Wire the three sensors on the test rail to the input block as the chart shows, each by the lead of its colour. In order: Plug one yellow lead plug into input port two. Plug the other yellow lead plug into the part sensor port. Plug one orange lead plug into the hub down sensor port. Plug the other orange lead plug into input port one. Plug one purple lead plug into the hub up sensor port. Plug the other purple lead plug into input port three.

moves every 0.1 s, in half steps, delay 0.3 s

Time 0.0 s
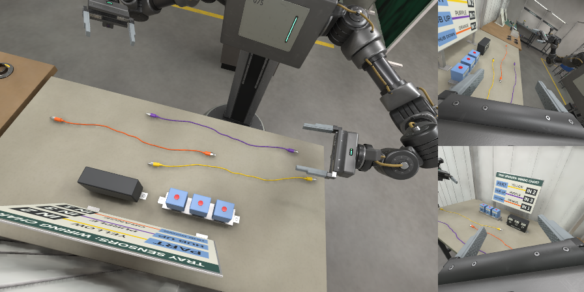C562 R434616395526515405412464470110e426652499 L572622318408528528522477595110e671620350

hold
B503500494
B510500479
R497500501 B518499460
L493502496 B524499446
L491502496 B526499442
R497502501 B524499449
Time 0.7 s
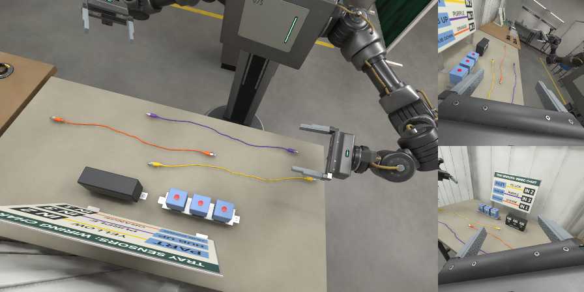C562 R431616398523515404411463473110e426652501 L567622316409527531525477594110e668620347

B517499462
B508500482
R506496502 L508498503
L508498503
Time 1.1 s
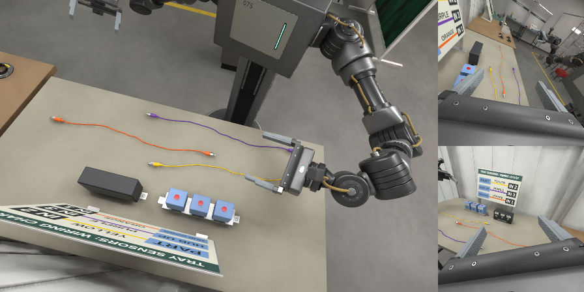C562 R417616410508515401408464487110e429652514 L538623309415528545539476589110e644620324

hold
R499502497
hold
R500500500
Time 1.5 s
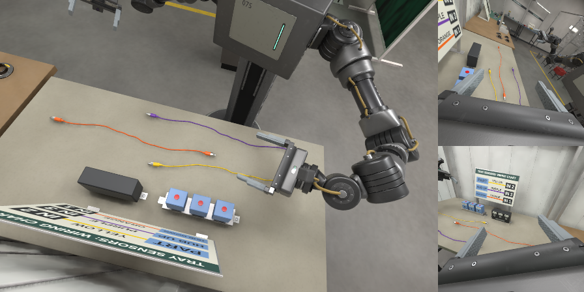C562 R416616412506515401408464489110e430652516 L536622309416528546541477588110e639620320

hold
hold
hold
hold
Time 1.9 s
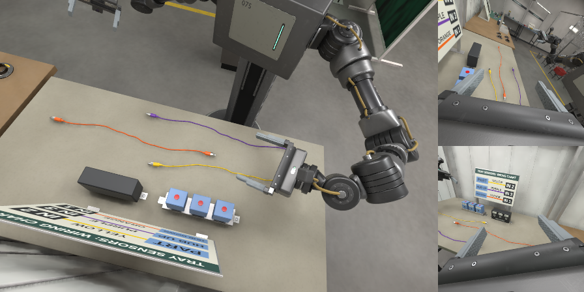C562 R416616412506515401407464489110e430652516 L535623309416528546541477588110e639620320

R502502494501502498460 L502502501501496498460
R503506485502504497460 L506504502502492497460
R505512470503510495460 L513508499504484493460
R506516457503514492460 L515512498506476490460
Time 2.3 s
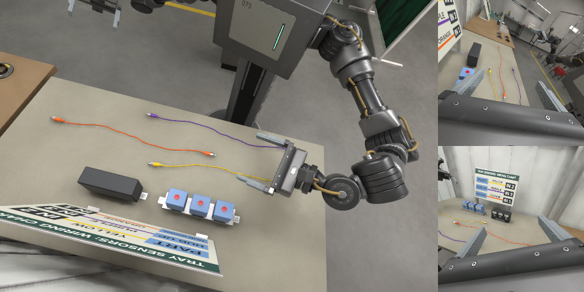C562 R416616412506515401407464489110e430652516 L535623309416528546541477588110e639620320

R508522446505518489460 L518516497509468487460
R508524439506520487460 L523518498511464483465
R509526434509520487473 L524518499512462484500
R510526433508520488500 L526518500512462484500
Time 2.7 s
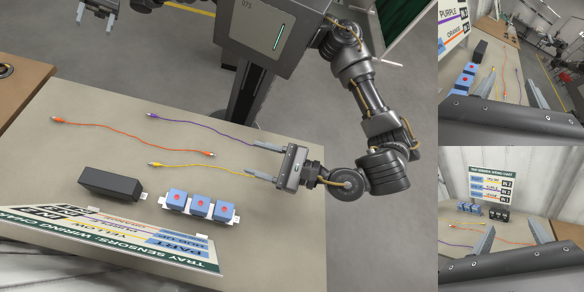C562 R417619405500517402405468495063e428652514 L538624309412531536528472592056e644623322

R509528434506522487500 L527520498511464483500
R509528434506522487500 L525520497511464483500
R508528436507522485500 L525520497511462483500
R509528434507520485500 L527520498511462483500
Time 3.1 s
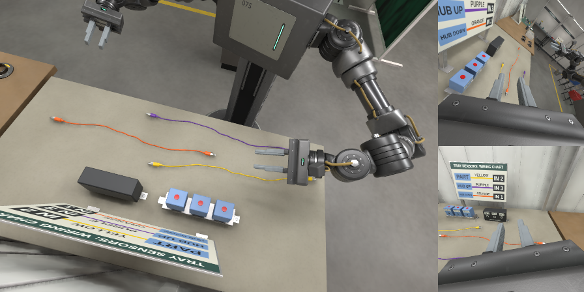C562 R419624392488523403403476506028e422647508 L542628308409539516500462593028e654626327

R509528434507520485500 L529520499511462483500
R510528433509522487500 L529520499511462483500
R512528434508522488500 L529520499511464483500
R512528434508520488500e487476387 L529520499511464483500
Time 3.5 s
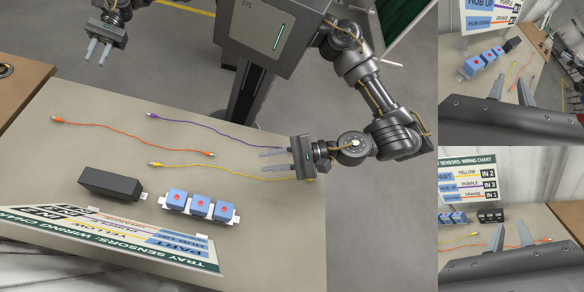C562 R421630378476530408403486521028e415642490 L548632308414550494469457585028e661624330

R512528437509520487500e484458395 L529520499511462483500
R512526441509522487500e485442398 L531520501511462483500e490468486
R517526447509520487500e495438397 L531520501511462483500e488454485
R520526454509520487500e495414404 L532520502511464483500e486444484
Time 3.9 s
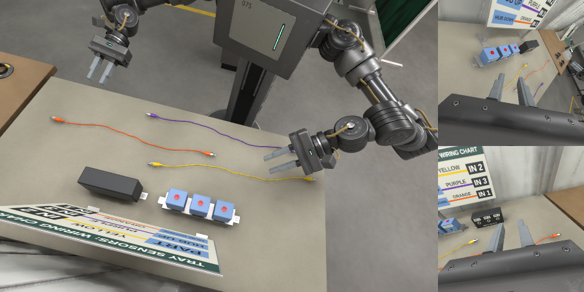C562 R423635366467536413406492533028e413641473 L553636308422559479447455572028e662621330

R523522465508518488500e495380416 L529518502511466483500e481444488
R522520476506518490500e500356426 L527516503510470485500e478446483
R522522484508518488500e514352426 L527516503510470485500e473448483
R525524483509520487500e532356416 L528516504510466485500e470438488
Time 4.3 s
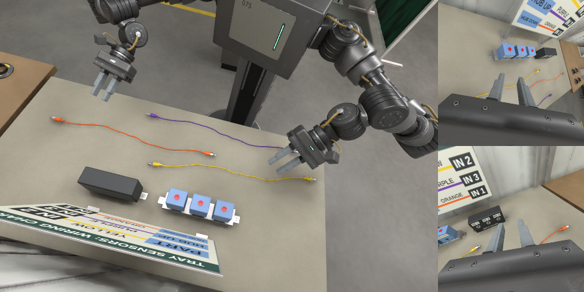C562 R427641355458544421411499546028e411622449 L560640308438570465424458551028e660611327

R525526483509522487500e549368408 L531518503511464483500e467420488
R527526480509522487500e562388407 L533520504512462481500e460404491
R526526481509522487500e567416414 L534520505512462481500e457402496
R527524480509522487500e564440422 L534518505512462481500e452406500
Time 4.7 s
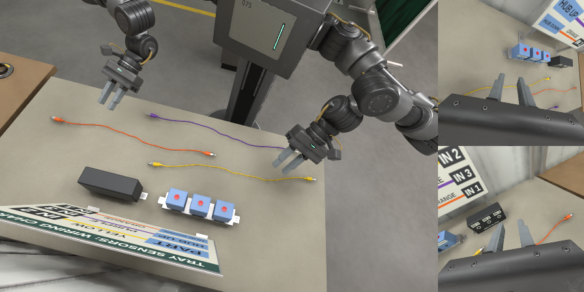C562 R431645352453550427417503556028e414601438 L565643309451577458413463533028e656603325

R529526481509522487500e565456428 L534518505511462483500e448414503
R532526480509522487500e563466436 L534518505511462483500e446424503
R533524478509522487500e561470442 L535518508512462481500e443434504
R533524478507522485500e560474448 L533518507512462481500e441440507
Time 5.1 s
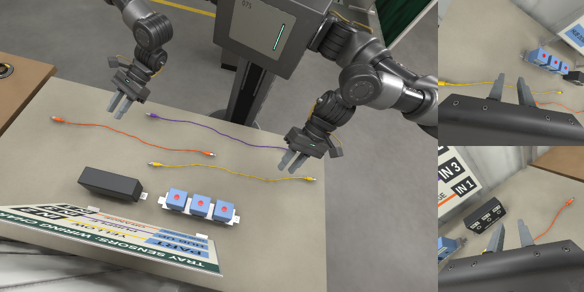C562 R436649348448558438427506568028e426583421 L571647310472585455404472507028e648585324

R532524480507520485500e559478452 L532518509512462481500e441442510
R531524482509520487500e559482457 L532516509511462483500e444444514
R532522480509520487500e559484460 L532516509511462483500e446446513
R533524478507520485500e559488460 L534518510510462485500e445452515
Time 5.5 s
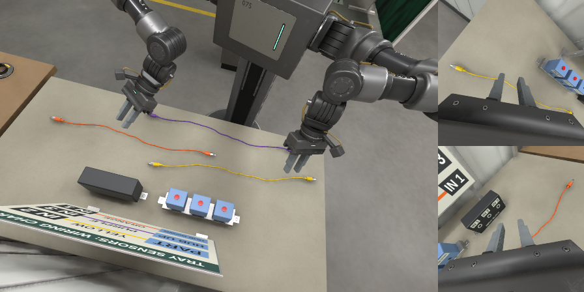C562 R443654344445566449438509578028e438577409 L578651311494590457404484479028e638571325

R533524478506520487500e560490462 L534520510509460487500e443458515
R530524479508520488500e558494466 L531524511505460489500e446468513
R532524480509522487500e555502466 L530526509502460489500e452488505
R533522478507522485500e546512470 L530528509500460493500e466508495
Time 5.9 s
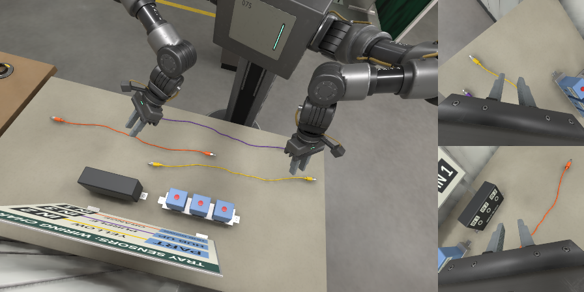C562 R449659340445573460451510586028e450574401 L585654313514592464411496454028e627561328

R533524478507520485500 L531532508497458493500e473520487
R534524477506520487500 L531534508497458493500e475524487
R533524478508520488500 L530532509497458493500
R534522481506522487500 L528532511497458493500
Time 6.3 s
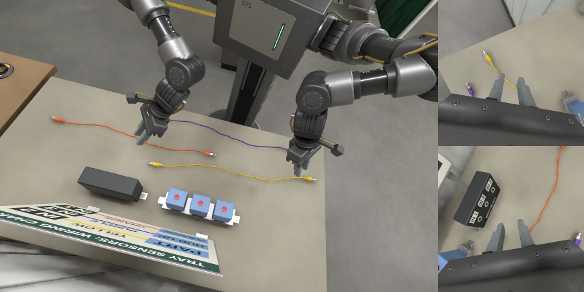C562 R456664335447581473467509594028e462575393 L591660315530591472430501429028e617559328

R534522481507520485500e549518475 L530530509496458495500
R533522478507520485500e555520474 L530532509496458495500
R534522477508520488500e556528476 L528532511496458495500
R533524478508520488500 L528532511497458493500
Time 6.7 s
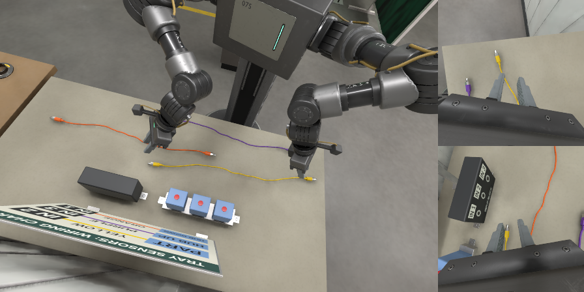C562 R463669331452586485481507598028e471581388 L597667317541589480453502412028e613565325

R532522480506520487500 L525530509497460493500
R529520481505518489500 L522526510497464493500
R524516485504514491500 L519522507498472496500
R518510490503510495500 L515514507499480497500
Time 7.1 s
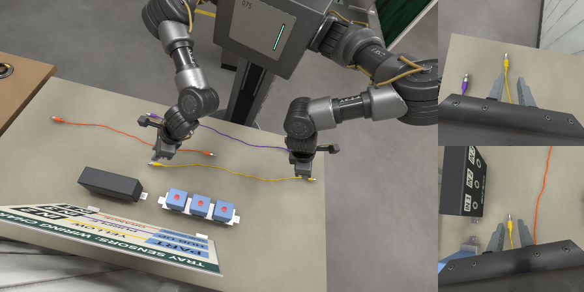C562 R469674327458591496495502600028e482588383 L603673319549587491480501402028e612571322

R510506495502506497500 L509508504498488499500
hold
hold
L499500502
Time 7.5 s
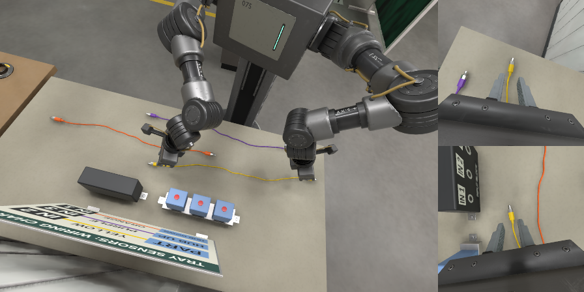C562 R473676325462593501503500600028e488593381 L606676320551586498495501400028e613574321

hold
hold
R496508502 L506508499
R491518503500502500500 L513518499
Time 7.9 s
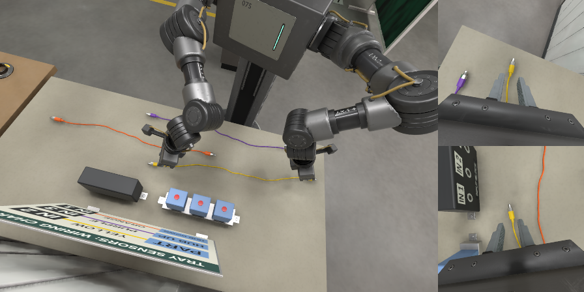C562 R473676325463593501503500600028e490594381 L606677320551586498496500400028e613575321

R485530505 L520528499
R485536502 L523534498
R485538502 L523534498e509520494
R487536501 L519532500
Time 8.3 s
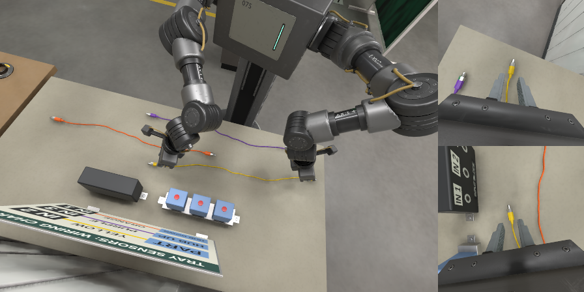C562 R472678325463593502504500600028e489595381 L607679320551586498496500400028e613576321

R487528501 L514526500
R490522501 L512522500
R493514500 L507514500
R496508500 L504508500
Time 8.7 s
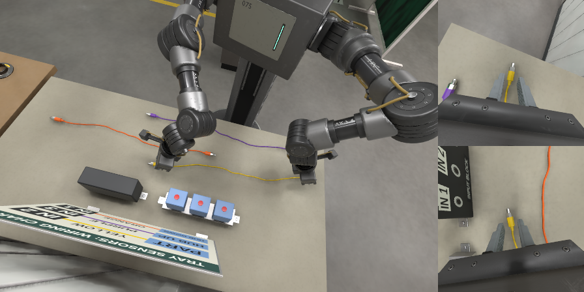C562 R469686325463593502504500600028e487601381 L612686320552586498496500400028e616581319

R497504501
L502500501
R502500501500500500472 L500500500500500500472
R502500501
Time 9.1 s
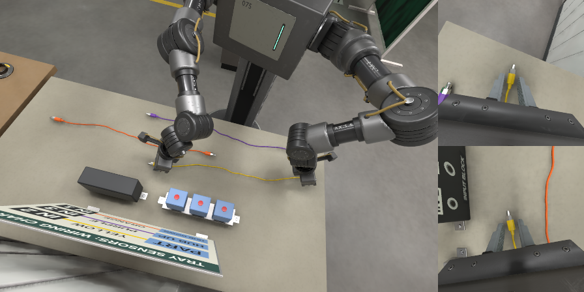C562 R468688325463593502504500600028e487602381 L613688320551586498496500400028e616583319

L500500500
hold
hold
hold
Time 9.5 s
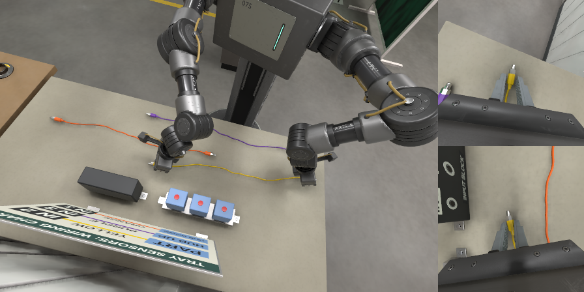C562 R468688325463593502504500600014e487603381 L613688319551586498496500400015e616583318

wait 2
R497494501500496500500 L497494501500504500500
R496486500500492500500 L492486497500510500500
R494472498500486500500 L483472496500518500500
R489462498498480499500 L474460493500526500500
R485456497498472499500 L459454490497534501500
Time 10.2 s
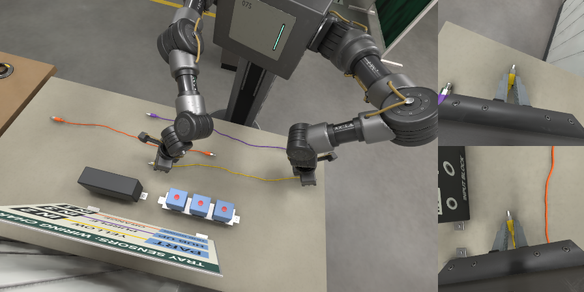C562 R468688325462593502503500600013e487602381 L613688319551586498495500400013e616583319

R479458499497468498500 L448456488497540501500
R478466498497466498500 L435464487496542502500
R473472497497466498500 L427472484495542504500
R473476497495464497500 L423478484493542503500e445474515
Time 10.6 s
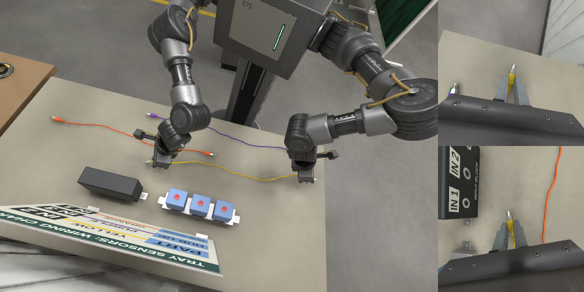C562 R466682325463593496490500600013e480594383 L608682318550586489479500402013e613577320

R473476497495466497500 L420478484492542505500e447476516
R472476499494466498500 L417478485494542506500e453478517
R472478499494466498500e443478533 L417478485494542506500
R473480497494466498500e439486537 L420482484494542506500
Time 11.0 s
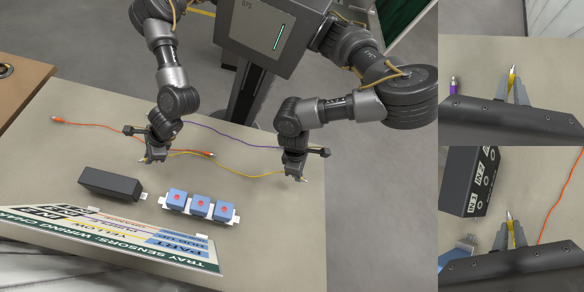C562 R461676324466593485467503594013e469586387 L595675315543586473452496412013e604572323

R473484497495466497500e445488534 L419484486494542506500
R473490497495466497500 L417490485495542504500
R474496500496466495500 L416496487497542505500
R474500500498466496500 L419502489497542505500
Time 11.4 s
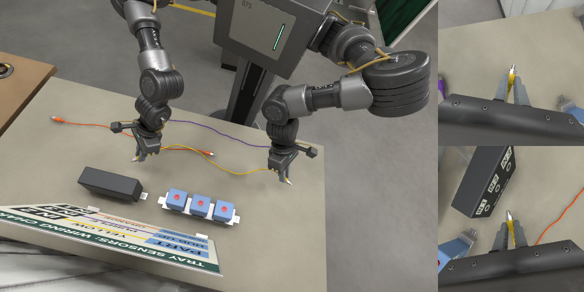C562 R456672324472593474446507584013e458581394 L579671312530586458430491430013e595568326

R475504498498466496500 L418504488498542506500
R475506498497466498500e454516530 L418506488498544506500
R474508500498466496500e454522530 L418506488497542508500
R474506500498466496500 L418506490497542508500e506528487
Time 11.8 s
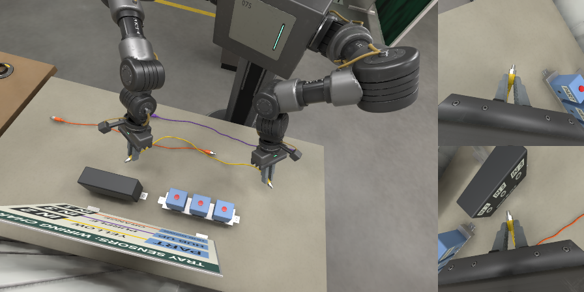C562 R451670323481592467428510569013e449579400 L562670309515585450413487453013e590568327

R477508499496466495500 L420508491498542506500e515538481
R481514497496466495500 L431514489498542506500e523538479
R484522495498466496500e478528512 L441522488500542507500
R488526492499468497500e482538505 L455526488500538507500e540546475
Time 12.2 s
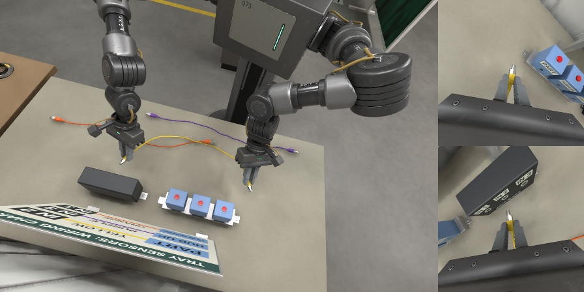C562 R446672323492592462415513550013e441582405 L546672306496585447404483480013e589571326

R494528491498474496500 L469528489501534506500e548554474
R497524493498482499500 L485524493500524504500e542546479
R499514494498488499500 L493516496500516504500
R501504498
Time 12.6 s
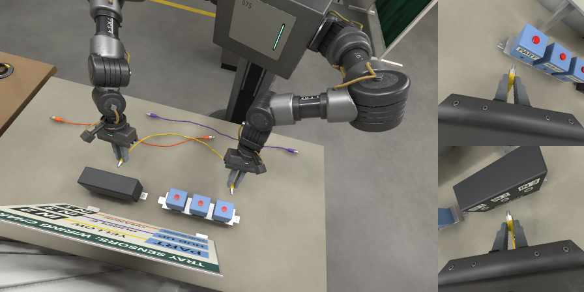C562 R442675322503592460406516529013e436587408 L533675304479584450402480507013e594579322

L499502502
hold
hold
hold
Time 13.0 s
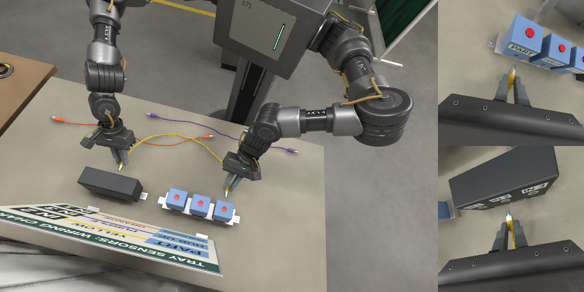C562 R442679321508591460404518520013e436591407 L531679303471583453405477519013e600585319

hold
R499498497 L499498497
R499500494 L497500493
R499500490 L498500489
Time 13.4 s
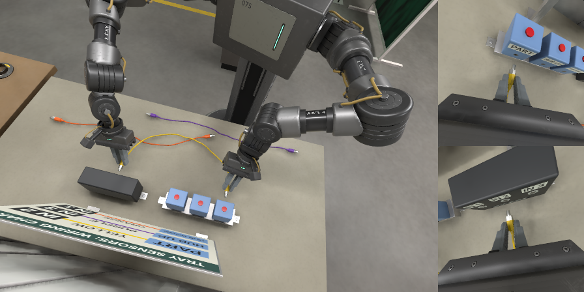C562 R442679321508591460404518520013e436591407 L531679303471583453405477519013e600586319

R499500490 L498502489
R498500489 L499500487
R498500489 L498500489
R498500489 L498498489
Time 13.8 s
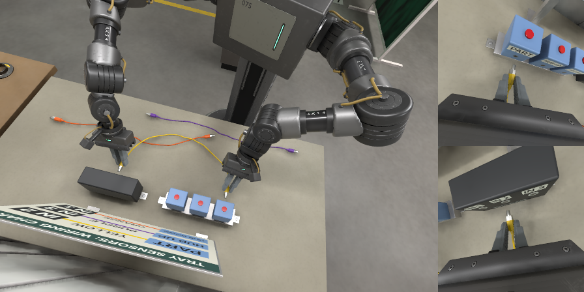C562 R442679320508591460404518520013e436592406 L531679302471584453405477519013e600586319

R498500489 L498500489
R498500489 L499500487
R498500489 L498500489
R498498489 L498500489
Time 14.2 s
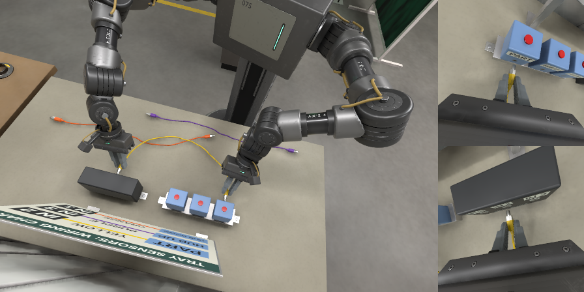C562 R441679317508591460404518520013e438592405 L530679299471583453405477519013e601586319

R498500489 L498500489
R497498486 L497500486
R496498483 L498500485
R496498481499500502500 L496500483
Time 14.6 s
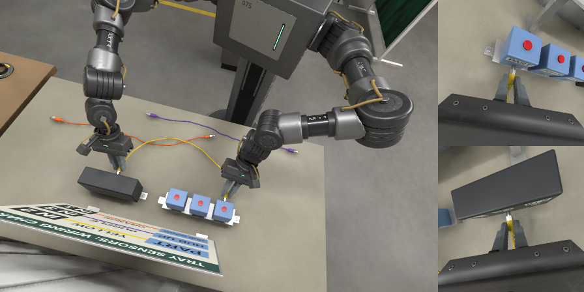C562 R441679315508591460404518520013e440593403 L530679297471584453405477519013e601587319

R496500481 L496500481
R497500479 L494500480
R495500478e507516493 L495500478497500501500
R495500475 L495500475
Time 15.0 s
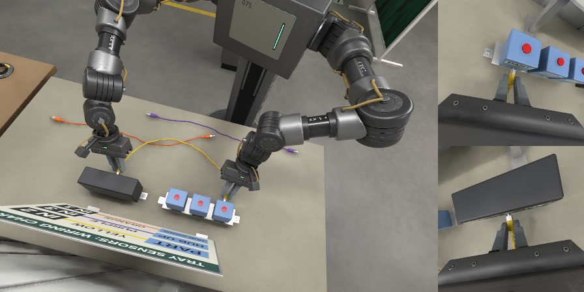C562 R441679314509592461404518520013e443594401 L530679296471584454405477519013e601587318

L495500475
R496500481
hold
hold
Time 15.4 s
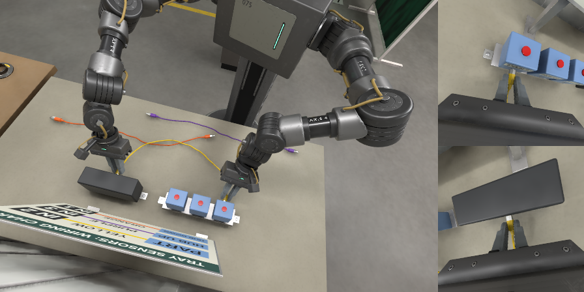C562 R440679313508592462404517520013e444597399 L529679294471584455405478520013e602588318

R499500487 L496500488
R500500493 L497500493
R499500497 L499500497
R502498501 L500500500
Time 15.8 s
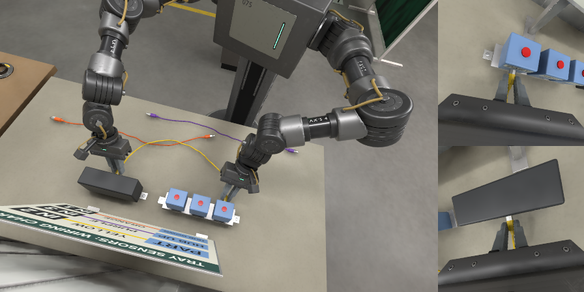C562 R440679313509592462404517520013e445597399 L529679294471584455405478520013e602588318

R502498501 L501500503
R502498501
hold
hold
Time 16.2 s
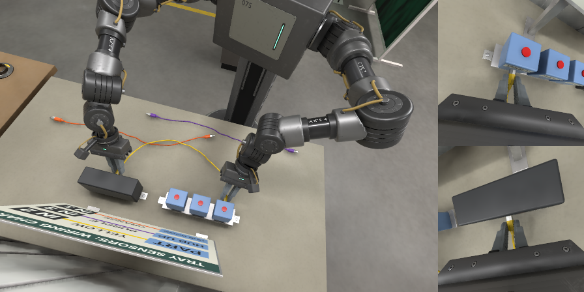C562 R440679313508592461403517520013e442596400 L529679294471584454405477519013e602587318

R501498503
R501498503500500500515 L502500504500500500515
hold
hold
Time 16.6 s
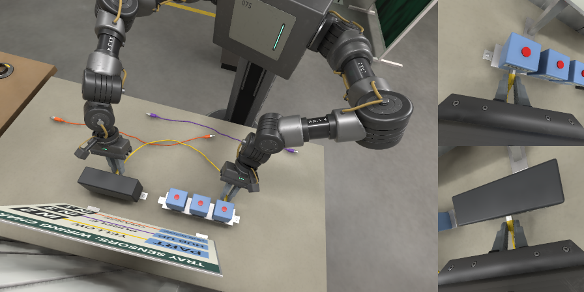C562 R440679313508591460403517520013e442596401 L529679294471583453405477519013e602587318

R501498503 L500498500
L500498500
R499496502500502500500 L502496501501496498500
R498490503500506500500 L504490505501492498500
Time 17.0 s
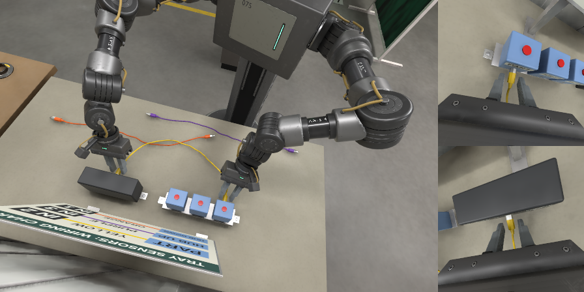C562 R440679313508591460403517520028e442596401 L530679295471583453405477519028e602587318

R496478509499514502500 L508480510501482498500
R492472516498520503500 L513472518502472497500
R483468522498526503500 L510470525502464497500
R474470526500530504500 L504474531503460495500e434468524
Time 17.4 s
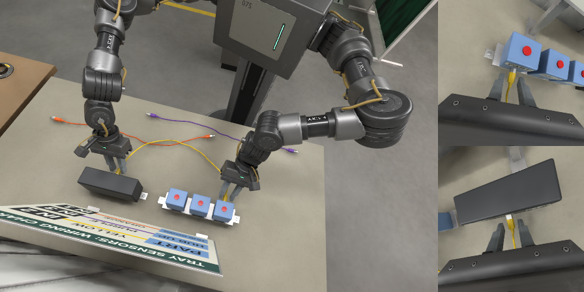C562 R440678314507591460404517522028e441595402 L530678295473584453404478516028e601587319

R463480531500532504500 L495484537503460495500e425474528
R458488532500534504500 L489488540505458496500e417480533
R451492535500534504500 L485492545505458496500e412476541
R450494537501532506500 L483494546505456496500e413474546
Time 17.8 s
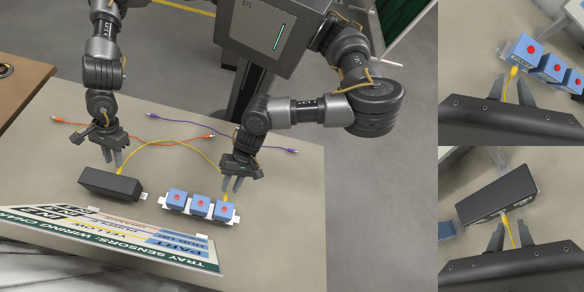C562 R437672318497591459409515539028e438590406 L532673300486585450402480492028e592582321

R449494539501532506500 L483496546505458496500e414474552
R449494539501532506500 L484496547505458496500e423482550
R448494536500532504500 L483496549507458497500e428480553
R450496537500532504500 L483496549507458497500e433478557
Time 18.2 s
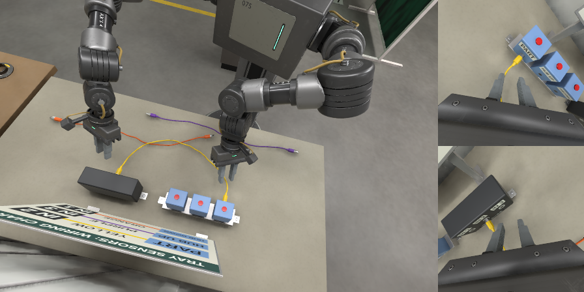C562 R427670325485591461420512559028e434588410 L529671309503587451408482464028e576577329

R449496539501532506500 L481494547507458497500e437482557
R451496540501532506500 L481494547505458496500e443498549
R449496539501532506500 L481496547507458497500
R452500538501534506500 L481502547506458499500e461512532
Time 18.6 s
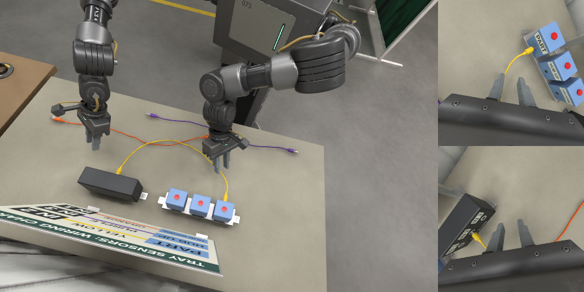C562 R417670332474590465434510575028e430587414 L525671318518589457422486439028e562573339

R450504537501532506500 L481506547506458499500e460510536
R452508538502532504500 L480508549504458500500e462514533
R450512541504532505500 L479508551506458502500e469516526
R452514541504534505500 L479508551506460502500e474512526
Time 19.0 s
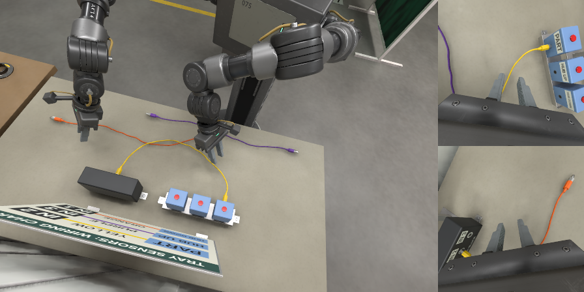C562 R407669339463589472452507588028e429587416 L521670327530590467443490419028e552573346

R454514539504534505500 L480510549506458502500e475514524
R452512541502532504500 L479510548505458503500e479520518
R452510541502532504500 L479510548505458503500e484522511
R450512541504532505500 L478510550508458503500e483516515
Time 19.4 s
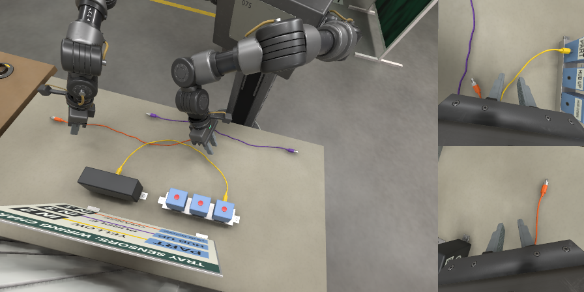C562 R397672347456588483473505596028e428589416 L517672337537591480468493406028e545576353

R454512539504532505500 L476510551508458503500e484514514
R454512539504532505500 L479510548506460502500
R457512537502530504500 L478510545505462503500
R463510531502526504500 L482508539503468502500e496508502
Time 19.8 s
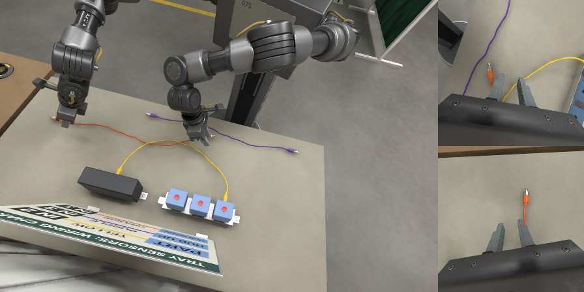C562 R387674355451587495494502600028e429592414 L512674347539592495496496400028e541579356

R476506523503518502500 L487504527503476502500
R486502515502512501500 L493502519502486501500
R493500507 L496502509502492501500
hold
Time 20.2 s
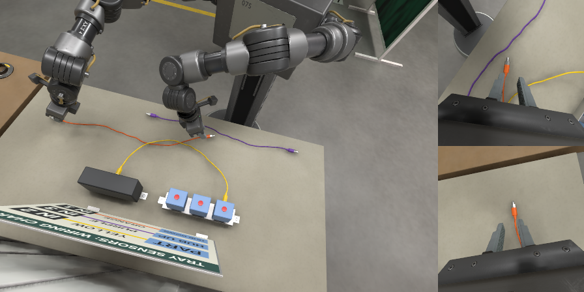C562 R379676362450586507513500599028e430596412 L508676355537593507520499402028e539583357

L500500500
hold
hold
R496508502 L506508502
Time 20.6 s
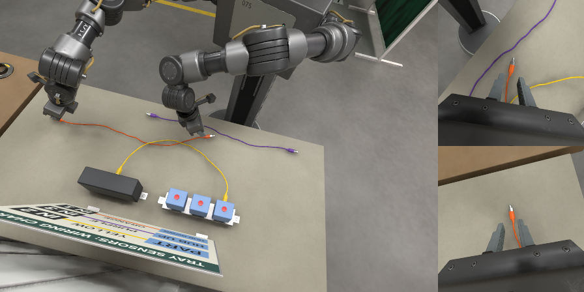C562 R378677363450586509517500599028e431598411 L507676357536593509526500403028e539583357

R490518505 L511520502
R483530508 L515532503
R480534506500502500500 L515536503
R480534506 L517538504
R483532504 L517534504
